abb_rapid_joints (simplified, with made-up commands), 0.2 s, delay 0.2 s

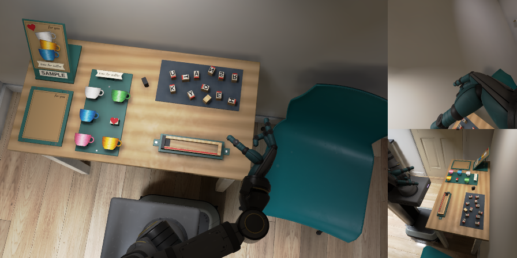R joints 44 -31 -18 126 72 56 -1, 348 -183 1235, 81 57 -15, 56 -82 -10, 60, tips 13 -10 103, 13 88 104, 5 37 66. Torso joints 499. Base. Camera 122 -77 2068, 25 2 -97, 13 -99 1
MoveAbsJ [44.2,-30.9,-17.6,125.9,72.3,55.5,-0.5], v10, fine, tool0;
g_MoveTo 60.3;
Set_thumb [12.7,-10.5,103.2];
Set_index [12.9,87.6,104.3];
Set_middle [4.8,37.1,65.5];
Set_torso [498.9];
Set_base [0.0,0.0,0.0];

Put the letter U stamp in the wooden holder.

MoveAbsJ [43.5,-28.9,-16.4,125.8,73.3,53.3,-0.6], v50, fine, tool0;
g_MoveTo 60.0;
Set_thumb [12.6,-10.3,103.3];
Set_index [12.7,89.0,104.2];
Set_middle [5.6,36.5,62.7];
Set_base [0.0,-0.2,0.0];
